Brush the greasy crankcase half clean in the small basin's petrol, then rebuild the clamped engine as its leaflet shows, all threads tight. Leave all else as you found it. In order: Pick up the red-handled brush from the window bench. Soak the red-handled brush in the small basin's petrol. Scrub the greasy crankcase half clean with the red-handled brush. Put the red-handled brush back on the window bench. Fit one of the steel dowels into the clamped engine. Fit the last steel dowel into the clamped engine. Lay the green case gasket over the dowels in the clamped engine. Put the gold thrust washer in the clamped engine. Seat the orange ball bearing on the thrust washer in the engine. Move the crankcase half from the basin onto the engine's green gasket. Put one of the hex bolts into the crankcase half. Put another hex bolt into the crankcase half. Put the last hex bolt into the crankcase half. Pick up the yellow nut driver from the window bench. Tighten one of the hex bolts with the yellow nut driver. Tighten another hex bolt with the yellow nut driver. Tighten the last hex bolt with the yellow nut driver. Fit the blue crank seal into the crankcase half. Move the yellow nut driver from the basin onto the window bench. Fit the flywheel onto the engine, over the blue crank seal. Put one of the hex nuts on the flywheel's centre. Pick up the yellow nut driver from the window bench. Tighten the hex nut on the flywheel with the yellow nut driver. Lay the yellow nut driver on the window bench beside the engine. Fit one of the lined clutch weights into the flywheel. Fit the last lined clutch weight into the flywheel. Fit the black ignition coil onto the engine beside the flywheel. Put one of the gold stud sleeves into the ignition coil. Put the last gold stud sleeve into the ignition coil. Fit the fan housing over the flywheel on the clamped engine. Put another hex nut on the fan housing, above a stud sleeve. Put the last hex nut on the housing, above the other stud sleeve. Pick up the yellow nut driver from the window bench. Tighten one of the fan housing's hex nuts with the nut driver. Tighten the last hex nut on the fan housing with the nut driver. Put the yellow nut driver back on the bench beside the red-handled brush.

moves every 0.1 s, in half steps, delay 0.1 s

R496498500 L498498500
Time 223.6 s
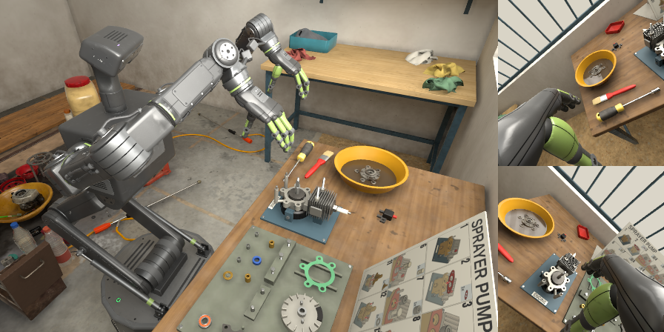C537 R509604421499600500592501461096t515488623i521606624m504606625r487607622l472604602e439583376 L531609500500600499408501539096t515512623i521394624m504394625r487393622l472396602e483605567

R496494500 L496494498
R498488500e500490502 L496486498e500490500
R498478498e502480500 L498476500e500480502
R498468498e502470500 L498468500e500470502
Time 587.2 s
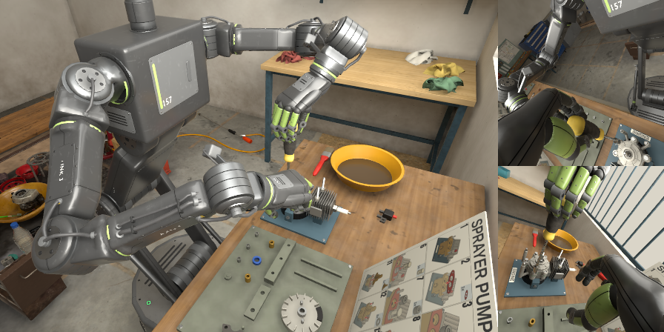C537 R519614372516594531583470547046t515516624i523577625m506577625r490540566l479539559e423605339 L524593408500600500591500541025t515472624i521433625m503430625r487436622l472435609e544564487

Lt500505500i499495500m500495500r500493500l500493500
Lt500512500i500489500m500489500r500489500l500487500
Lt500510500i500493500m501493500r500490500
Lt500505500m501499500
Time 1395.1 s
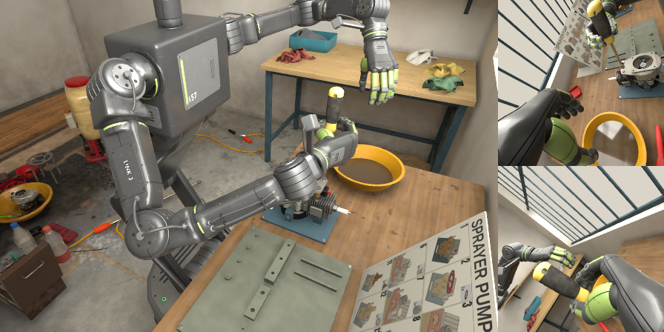C537 R548589412503503600600502497020t516530624i525564625m507565625r490543556l478542551e452618356 L581591455500600500490500599064t515493624i521414626m504414625r488413622l473411609e550556547

L443450430500488500500t500493500i500503500m500501500
L441452430500488500500t500497500
L439456429500488500500t500494500m500503500
L439458427500488500500t500501500m500501500e509452437
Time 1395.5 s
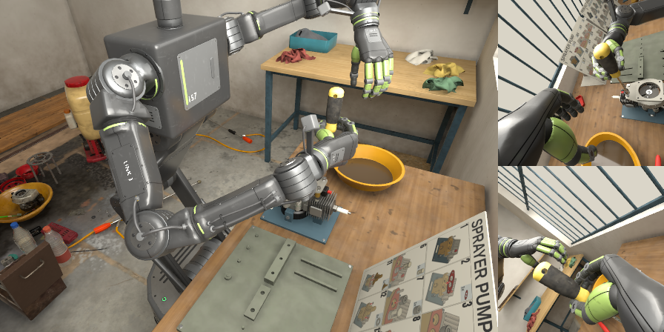C537 R548589412503503600600502497020t516530624i525564625m507565625r490543556l478542551e452618356 L569579440500600500480500598058t515489625i521416626m504416625r488416622l473414609e553547537

L441456428500488500500e503448432
L441456428500488500500e499450430
L441458428498488500500e496454425
L446462436498490500500e491458431
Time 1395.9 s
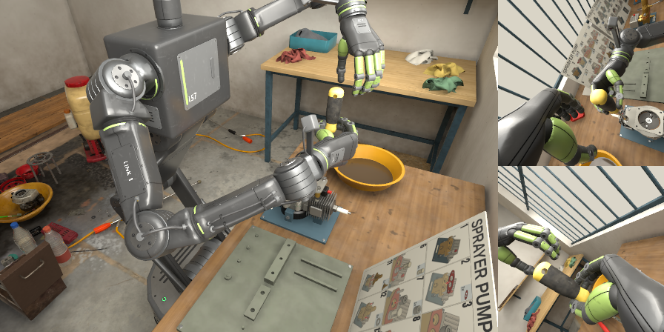C537 R548589412503503600600502497020t516530624i525564625m507565625r490543556l478542551e452618356 L556570423500600501472499596057t515489625i521417626m504417625r488416622l473414609e554536522

L455470449500492500500
L471488467500494500500
L487514487
L498534502
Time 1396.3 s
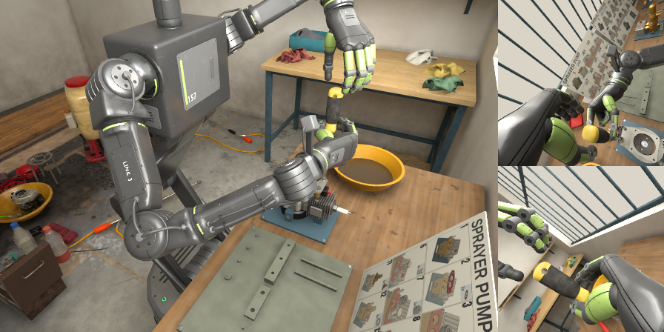C537 R548589411503503600600502497020t516530624i525564625m507565625r490543556l478542551e452618356 L547565411500600501465500594058t515489625i521417626m504417625r488416622l473414609e552529509

L499540506
L498538504
L498536502
L498526502
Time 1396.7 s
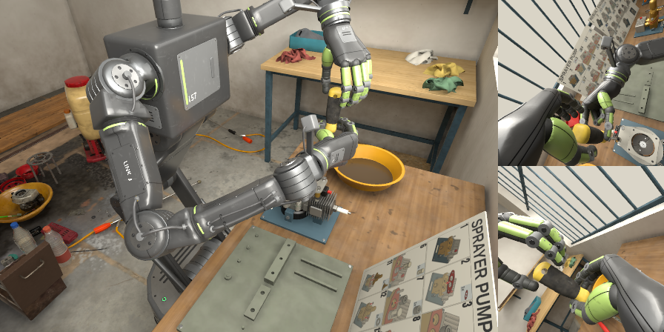C537 R548589412503503600600502497020t516530624i525564625m507565625r490543556l478542551e452618356 L547573411500600500465500594058t515489625i521417626m504417625r488416622l473414609e554532509

L498510502
hold
L498498502
hold
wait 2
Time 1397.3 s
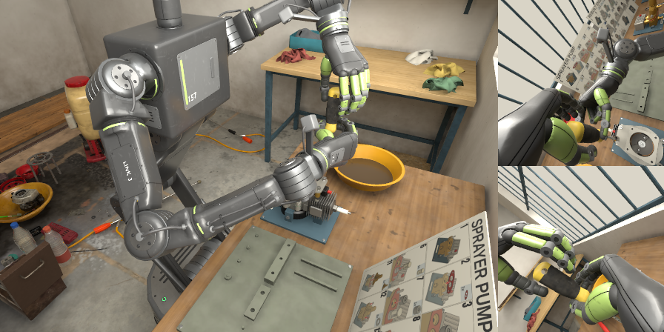C537 R548589411503503600600502497020t516530624i525564625m507565625r490543556l478542551e452618356 L547577411500600500465500594058t515489625i521417626m504417625r488416622l473414609e555534509

L500498502
L500498504
hold
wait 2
R498500500502504500500 L498500500
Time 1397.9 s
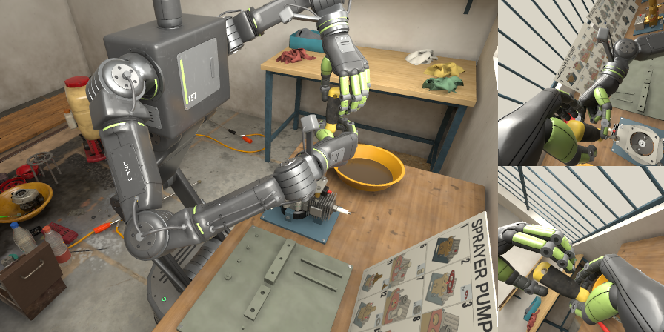C537 R548589412503503600600502497020t516530624i525564625m507565625r490543556l478542551e452618356 L547577412500600500465500594058t515489625i521417626m504417625r488416622l473414609e555534510

R498502498504508498500 L498502500e498496498
R496502498506508499500 L498504500
R496502498504508498500 L498502500
R498502498504508498500 L498502502
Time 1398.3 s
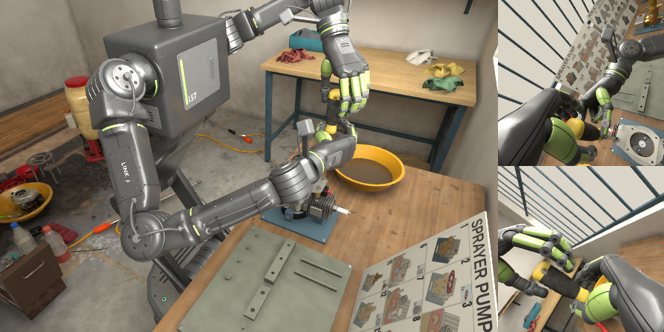C537 R548590411508500600600502492020t516530624i525564625m507565625r490543556l478542551e450620357 L547577411500600500465500594058t515489625i521417626m504417625r488416622l473414609e554533510

R498502500504506498500 L498502502
hold
hold
hold
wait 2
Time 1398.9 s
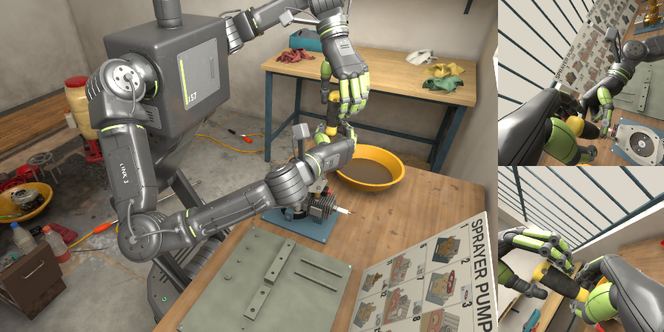C537 R548591410511498599599501489020t516530624i525564625m507565625r490543556l478542551e447621358 L547578411500600500465500594058t515489625i521417626m504417625r488416622l473414609e555534510

R500496504
hold
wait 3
R498498500
R498500500
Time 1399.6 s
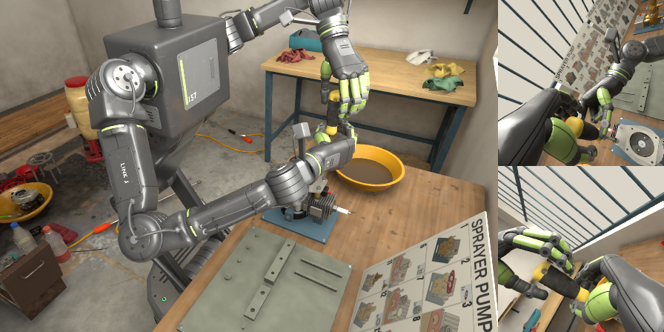C537 R548591411511498599599501489020t516530624i525564625m507565625r490543556l478542551e448621358 L547578411500600500465500594058t515489625i521417626m504417625r488416622l473414609e555534509

hold
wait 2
R500498502
hold
R500500500
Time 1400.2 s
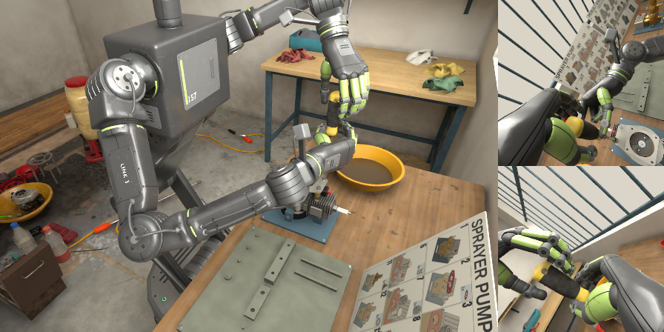C537 R548591410511498599599501489020t516530624i525564625m507565625r490543556l478542551e448621358 L547578411500600500465500594058t515489625i521417626m504417625r488416622l473414609e555534509

R498502500 L500500502
R498502502
R498502502 L498500502
R498502502 L498500502
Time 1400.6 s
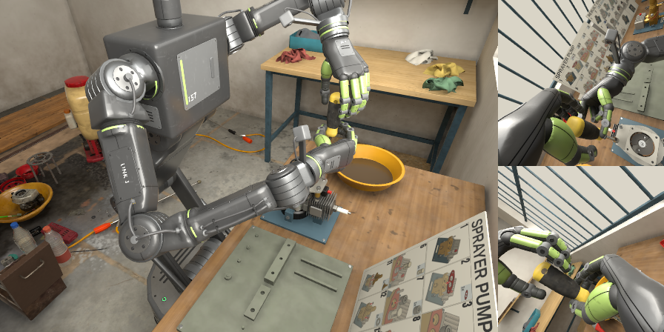C537 R549592410511498599599501489020t516530624i525564625m507565625r490543556l478542551e448622358 L547578411500600500465500594058t515489625i521417626m504417625r488416622l473414609e555534510

R498502502 L498502502
hold
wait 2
R498502502 L498500502
R498504502 L498502502
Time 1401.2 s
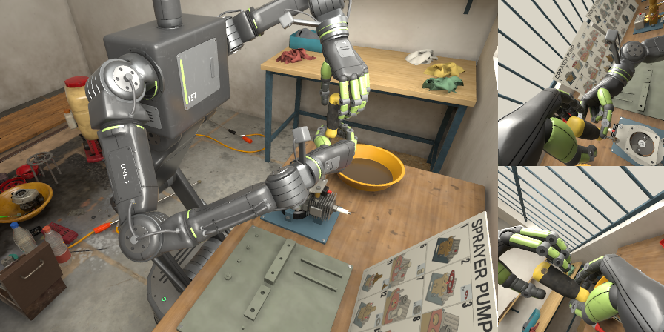C537 R549592410511498599599501489020t516530624i525564625m507565625r490543556l478542551e448622359 L547579411500600500465500594058t515489625i521417626m504417625r488416622l473414609e555534510

R498506502 L498502502
L498502500
R500508500
Rt501527489 L498500500
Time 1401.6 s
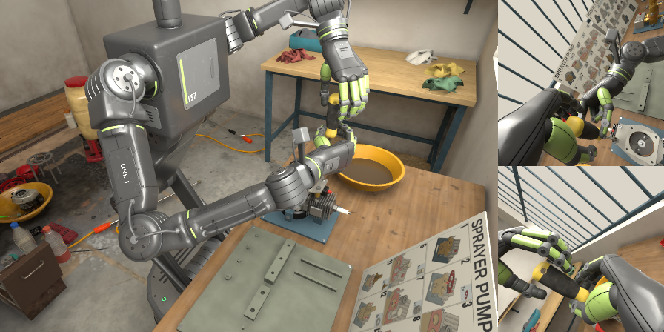C537 R548593410511497599599501489020t517530624i525564625m507565625r490543556l478542551e447622359 L547580411500600500465500594058t515489625i521417626m504417625r488416622l473414609e555534509

R498508502 L500500502
hold
hold
hold
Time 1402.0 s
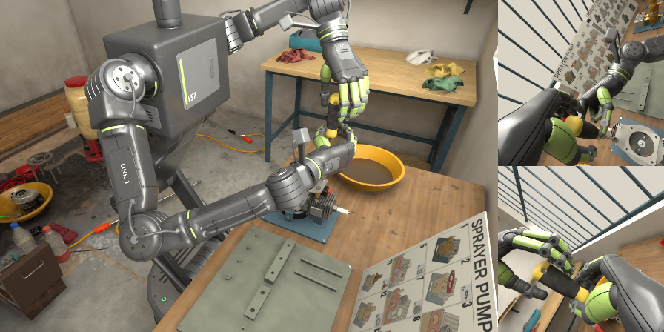C537 R548593410512497599599500488020t517530624i525564625m507565625r490543556l478542551e447623359 L547580411500600500465500594058t515489625i521417626m504417625r488416622l473414609e555535509

R498504502
R498500502
R498498502
R500496500
hold
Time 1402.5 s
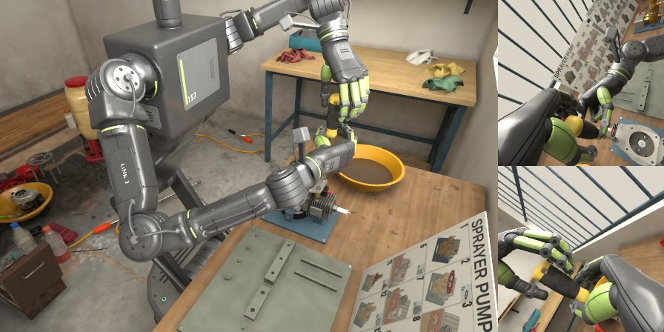C537 R549592410511497599599501489020t516530624i525564625m507565625r490543556l478542551e447622359 L547580411500600500465500594058t515489625i521417626m504417625r488416622l473414609e555535509

hold
hold
R498496502
hold
R498494502
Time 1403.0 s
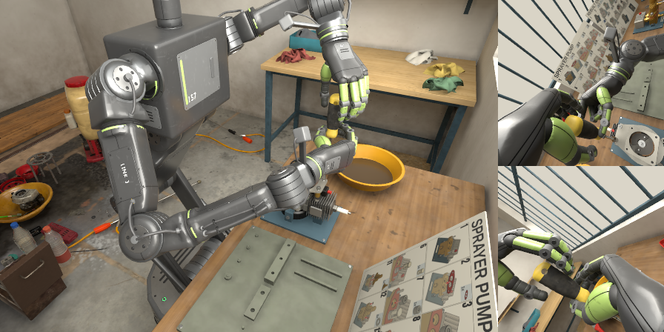C537 R549592410511498599599501489020t516530624i525564625m507565625r490543556l478542551e448622359 L547580411500600500465500594058t515489625i521417626m504417625r488416622l473414609e555535510

hold
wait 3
R496498502
hold
R496498504
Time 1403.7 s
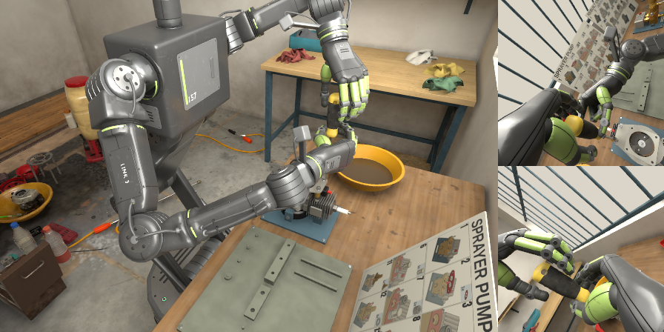C537 R548592410511498599599501489020t515530624i525564625m507565625r490543556l478542551e448622358 L547580411500600500465500594058t515489625i521417626m504417625r488416622l473414609e555534510

hold
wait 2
R498498502
R498500502
hold
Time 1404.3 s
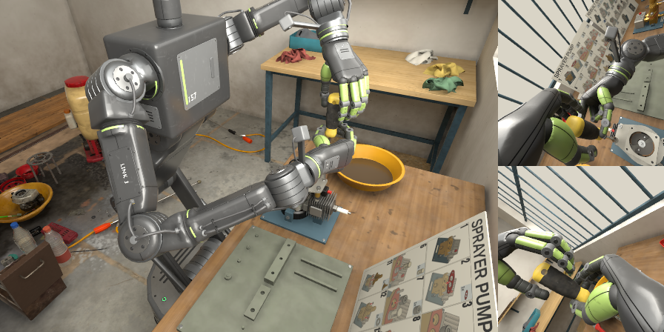C537 R548592410511498599599501489020t515530624i525564625m507565625r490543556l478542551e447622358 L547580411500600500465500594058t515489625i521417626m504417625r488416622l473414609e555535510

R498500502
R498502502
R498502502
hold
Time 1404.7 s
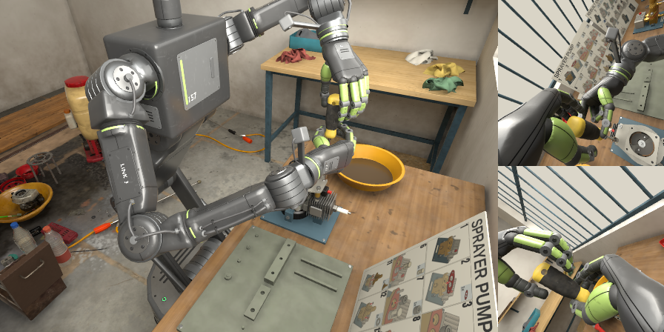C537 R548593410511498599599501489020t515530624i525564625m507565625r490543556l478542551e447622359 L547580411500600500465500594058t515489625i521417626m504417625r488416622l473414609e555535510

Rt504527490
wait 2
R498500500
R500502500
R500504502 L496500502
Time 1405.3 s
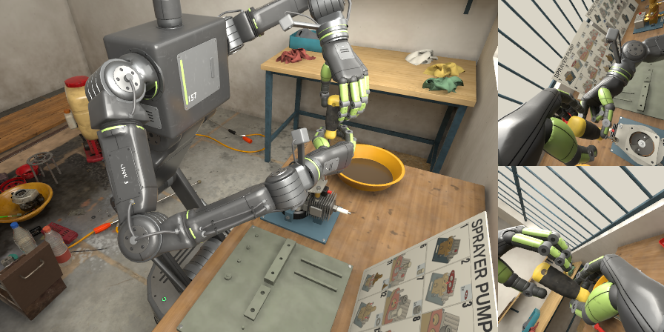C537 R548593410511498599599501489020t516530624i525564625m507565625r490543556l478542551e447623359 L547580411500600500465500594058t515489625i521417626m504417625r488416622l473414609e555535510

R498504502
R498502502 L498500502
R498500502
R498500502
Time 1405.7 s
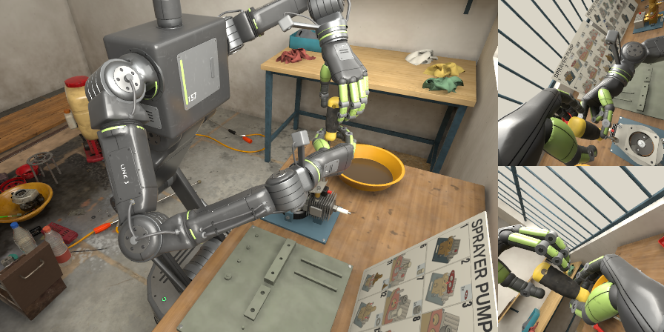C537 R548595410511498599599501489020t516530624i525564625m507565625r490543556l478542551e447623359 L547580411500600500465500594058t515489625i521417626m504417625r488416622l473414609e555535509

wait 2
Lt500495500i500504500m500505500r500505500l500506500
hold
Li500504500m500505500r500505500l500505500
Lt500496500i500505500m500505500r500505500l500505500
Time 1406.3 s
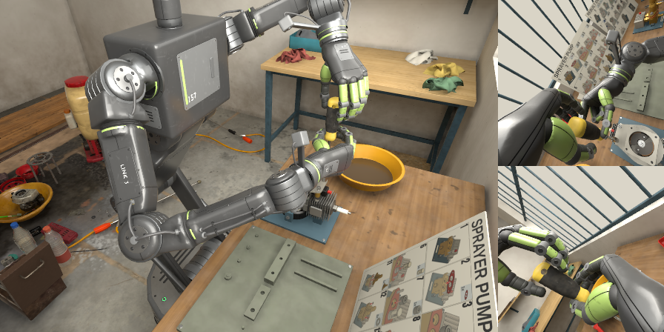C537 R548595410511498599599501489020t516530624i525564625m507565625r490543556l478542551e447623360 L547580411500600500465500594051t515486625i521420626m504421625r488419622l473419609e555535509

Lt500496500i500505500m500505500r500505500l500505500
Lt500496500i500506500m500505500r500505500l500505500
Lt500496500i500506500m500505500r500505500l500505500
Lt500496500i500506500m500505500r500505500l500505500
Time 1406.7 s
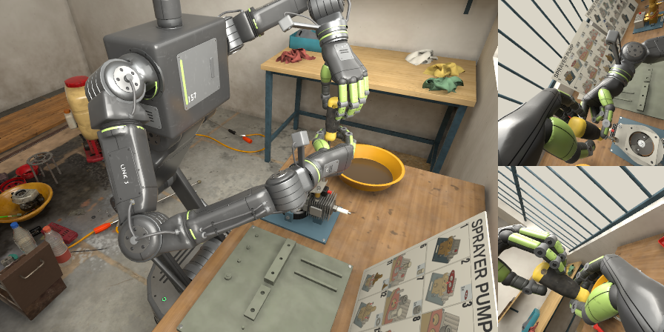C537 R548595410511498599599501489020t516530624i525564625m507565625r490543556l478542551e447623360 L547580411500600500465500594039t515481625i521427626m504428625r488426622l473426609e555535509

Lt500495500i500506500m500505500r500505500l500505500
Lt500495500i501506500m500505500r500505500l500505500
Lt500495500i501507500m500500499r500505500l500505500
Lt499500500i500507500m500499500r500505500l500505500
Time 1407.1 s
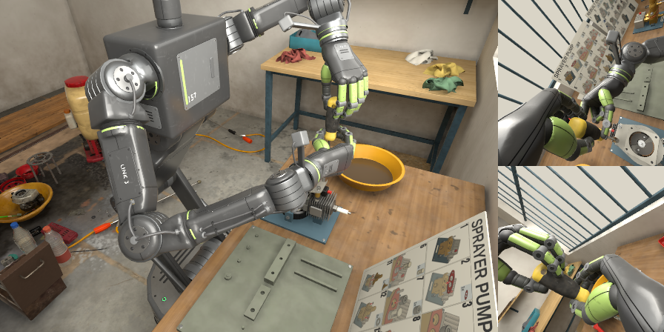C537 R548595410511498599599501489020t516530624i525564625m507565625r490543556l478542551e447623360 L547580411500600500465500594029t515476625i521434626m504432626r488433622l472433609e555535509

Lt500493498i499504498m500503499r500506500l500505500
Lt501483496i499508497m500506499
Lt502482496i500508497
Lt502481495i500510497m500506498
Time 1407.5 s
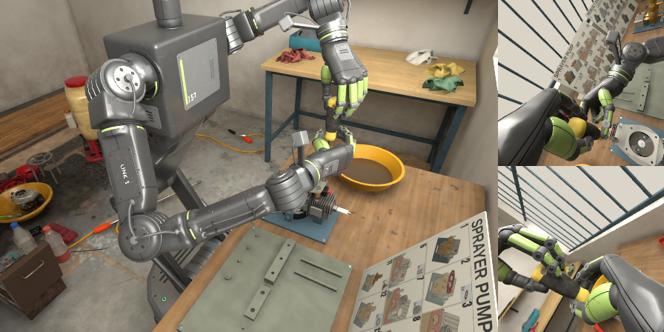C537 R548595410512498599599501489020t516530624i525564625m507565625r490543556l478542551e447623360 L547580411500600500465500594026t515474624i521435626m504432626r488439622l472438609e555535509

Lt502480494i499511496m500507497
hold
Lm501507498
Lt501482495i500512497
Lt502479493i500514496m501508498
hold
Lm500509497
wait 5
Rt502514496i499493498m499493498
Rt499500500i500499500m500499500
Rt500498500i500502500m500502500
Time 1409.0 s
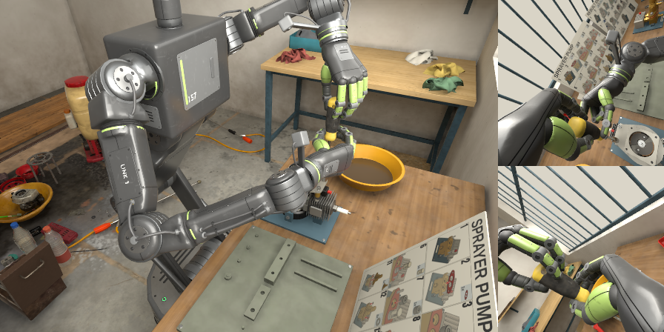C537 R548595410511498599599501489021t516529624i525565625m507565625r490543556l478542551e447623360 L547581411500600500465500594025t516473624i522436626m504432625r488440622l472438609e555535510

Rt500496500i500504500m500504500
Rt500490500i500510500m500510500r500499502l500499502
Rt499488500i499512500m500512500r500497503l500498504
Rt499492500i499508500m500507500r500498506l500499503
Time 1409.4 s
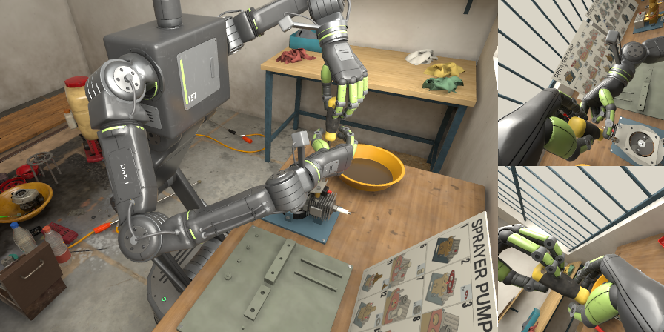C537 R548595410511498599599501489036t516521624i525573626m507573625r490542557l478541553e447623360 L547581411500600500465500594025t516473624i522436626m504432625r488440622l472438609e555535510

Ri499503500r500499504l501498503
Rm499499500l501498503
Rr500500502l501499503
Ri500499500r500500502
Rr500500502
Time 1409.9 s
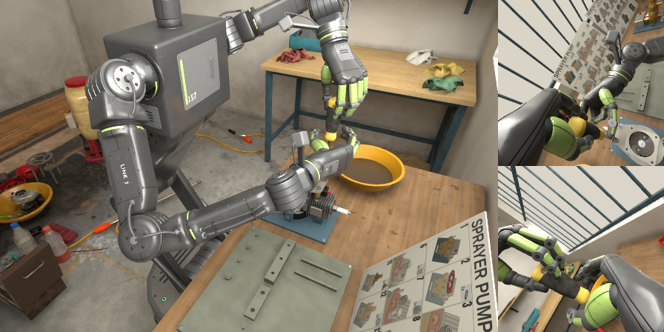C537 R548595410511498599599501489047t515516624i524578626m506577625r490540563l479538557e447623360 L547581411500600500465500594025t516473624i522436626m504432625r488440622l472438609e555535510

Rr500500502l500500501
Rr500500502
Rl500501501
R497498488
R496498463
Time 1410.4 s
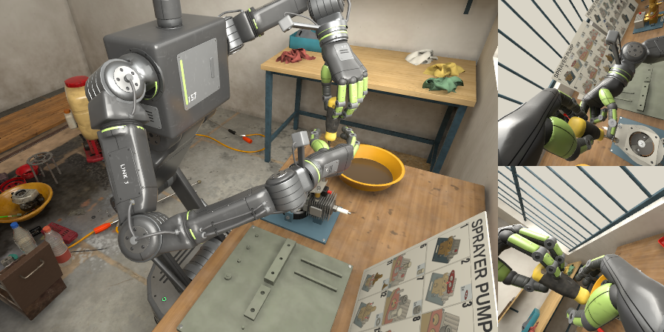C537 R548595410511498599599501489046t515516624i524577626m506577625r490540566l479539559e447623359 L547581411500600500465500594025t516473624i522436626m504432625r488440622l472438609e555535510

R484502440486496499500
R470504421464488494500
R460506421449484491500
R458508441441482488500
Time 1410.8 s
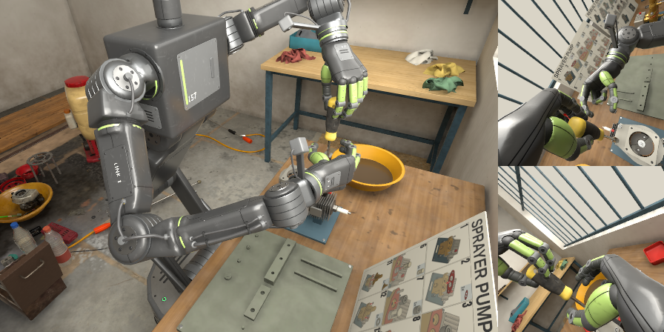C537 R544596396506515599600497494046t515516624i524577626m506577625r490540566l479539559e445619354 L547581411500600500465500594025t516473624i522436626m504432625r488440622l472438609e555535510

R458508458437480484500
R458508463438480482500
R457508465440480478500
R455510465440480474500
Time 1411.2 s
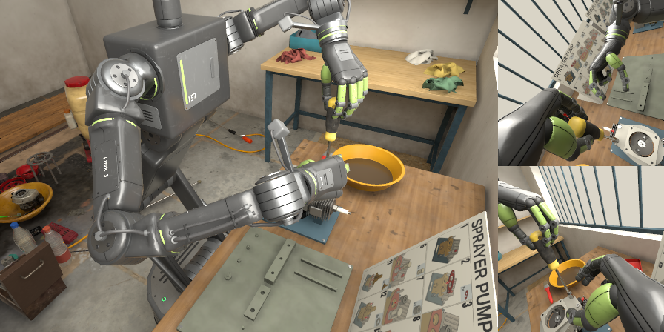C537 R534601385499559581598485512046t515516624i524577626m506577625r490540566l479539559e442608346 L547581411500600500465500594025t516473624i522435626m504432625r488440622l472438609e555535510

R453510465443480470500
R453512467445480468500
R457512469449480467500
R460512474455482469500
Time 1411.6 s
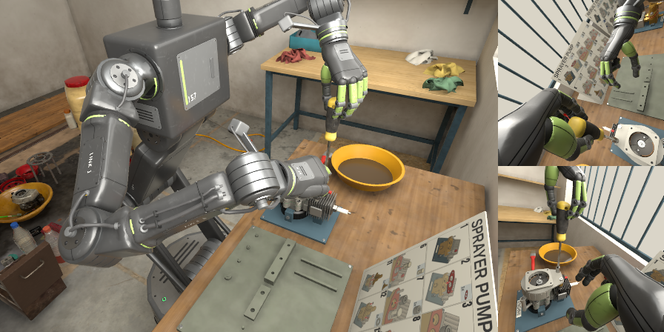C537 R525605376507587548590473535046t515516624i524577626m506577625r490540566l479539559e434603341 L547581411500600500465500594025t516473624i522435626m504432625r488440622l472438609e555535510

R470508481468488477500
R487502493485494488500
hold
hold
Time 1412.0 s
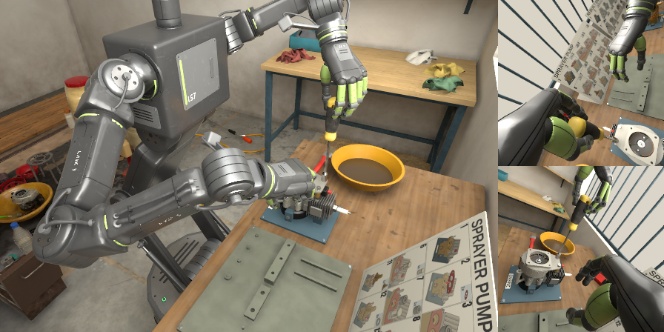C537 R520607371518593531583469547046t515516624i524577626m506577625r490540566l479539559e425601340 L547580411500600500465500594025t516473624i522435626m504432625r488440622l472438609e555535510

hold
R498498504
L498498504500504498500t502476492i498515495m501510496
L498498504500526498500t503469488i498519493m501512495
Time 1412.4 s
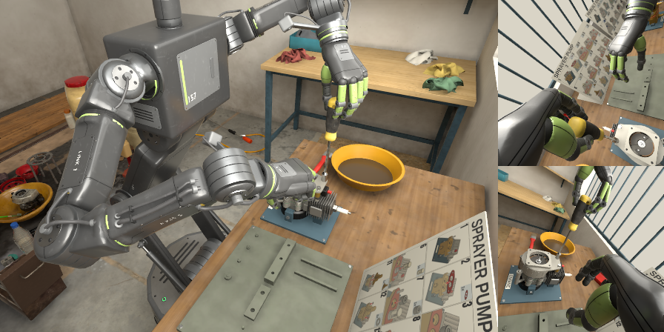C537 R520607371517593531583469547046t515516624i524577626m506577625r490540566l479539559e425601340 L547581411500600500466500594025t516473624i522435626m504432625r488440622l472438609e555535510

L498498504500552500500t503468488
L500498502500574502500t503467487i499521492m501514495r500502500l500501500e525574494
L502496502498586500500t503462484i499524491m501515495e529604473
L502496504498594500500t504460481i500525490m501516494e519590452
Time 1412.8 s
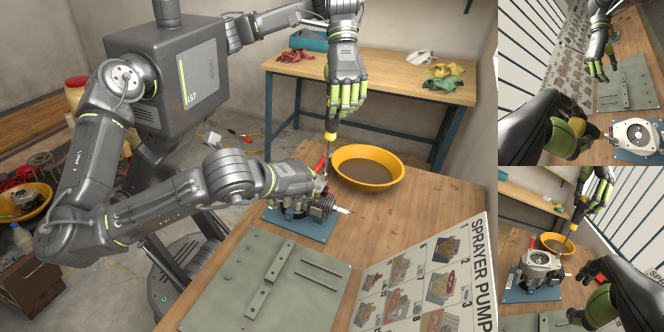C537 R520607372517593531583469547046t515516624i524577626m506577625r490540566l479539559e425601340 L547581411501600500509499600024t516473624i520435625m504432625r488441622l472439609e558543510

Re500496498 L502498504500602500500i500525490
L500498504500606498500t504460482
L498496502498606498500
L498496502500606500500e480494403
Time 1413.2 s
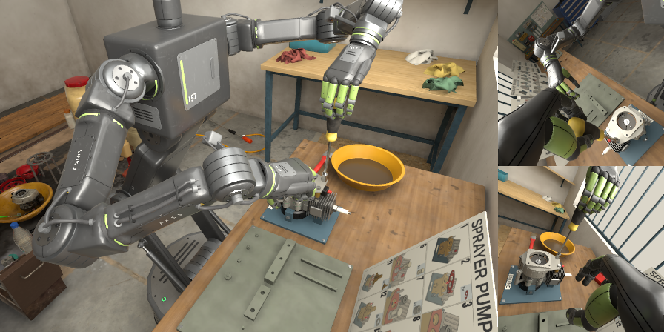C537 R520607371517593531583469547046t515516624i524577626m506577625r490540566l479539559e425600340 L547581412501600500576499565024t516473624i519435626m504432625r488442622l472439609e560557497

L500496502500606498500e470470402
L500496502500592498500e464462416
L500496504500574498500e467460434
L500496504500546498500
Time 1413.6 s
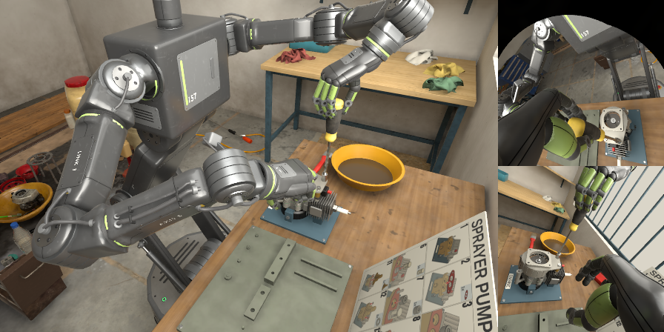C537 R520607371517593532583469547046t515516624i524577626m506577625r490540566l479539559e425600340 L547581411500600499600500497024t516473624i518435626m504432625r488442622l472439609e555554478

L500496504500518498500e488486481
Lt502465485i501523491m501515494
Lt501472490i502519494m501512496
hold
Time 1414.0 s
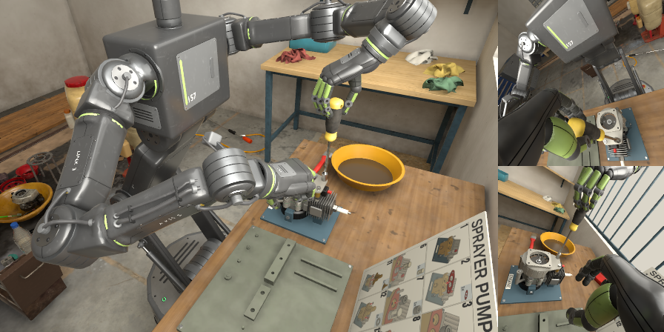C537 R520607372517593531583469547046t515516624i524577626m506577625r490540566l479539559e425600340 L548580411501600499599499483024t516473624i519436626m504432625r488442622l472439609e552550473

Lm501513495
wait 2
Lt500480494i498511496m500509497
Lt500495499i500503499m500502499
Lt500501500i500498500m500498500r500498500l500498500
Lt500503500i501497500m500496500r500496500l500496500
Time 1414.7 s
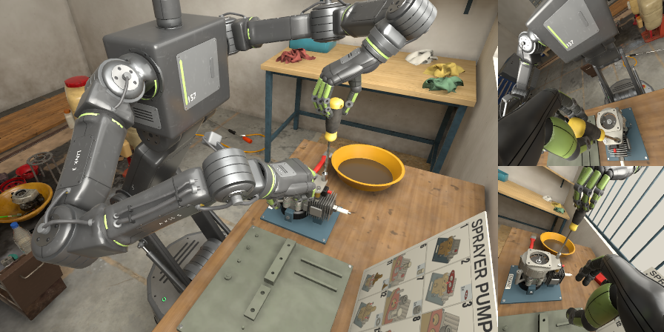C537 R520607371517593532583469547046t515516624i524577626m506577625r490540566l479539559e425600340 L548580411501600499599499483025t515474624i522436626m504432626r488442622l472439609e552550473

Lt500506500i500492500m500494500r500491500l500491500
Lt500512499i499487499m500489499r500487500l498483500
Lt500508500i499490500m500494500r500489500l500487500
Lt500503500i499496500m500498500r500490500l501492500
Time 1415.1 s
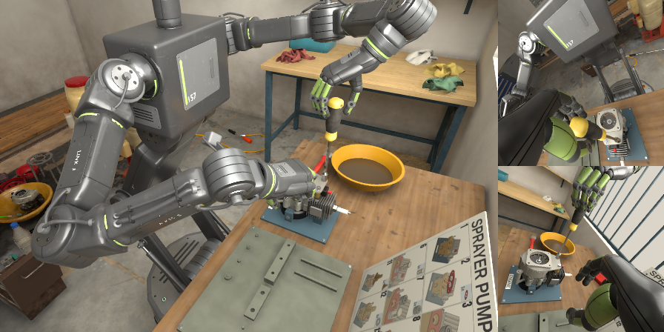C537 R520607371517593532583469547046t515516624i524577626m506577625r490540566l479539559e425600340 L547580411501600499599499483041t515481624i522427626m504424626r488432622l472428609e552550473

hold
Lm500501500
L500498504500498500500t500499500
L500498504500494500500
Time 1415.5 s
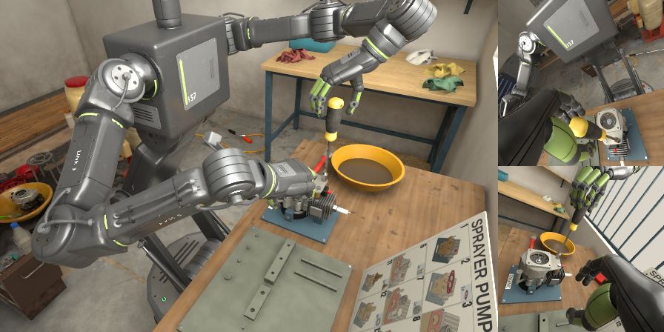C537 R520607371517593532583469547046t515516624i524577626m506577625r490540566l479539559e425600340 L548580411501600499599499483047t515484624i521423626m504422626r488422622l472420609e552550473

L498498504500480500500
L498500504500454500500
L497500506500428502500e527502569
L497498506498412502500
